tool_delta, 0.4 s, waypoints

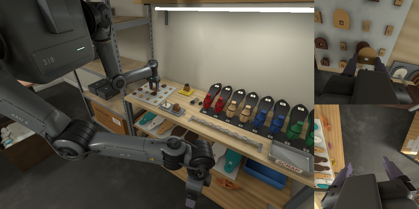R 110 583 262, 0 100 0, -36 0 -93, 94. L -47 623 1078, 0 100 1, 81 0 -58, 52. Base. Camera 699, -2 59 81, 100 4 0

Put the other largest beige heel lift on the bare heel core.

R500500500 L431639483500500503490 B500500500
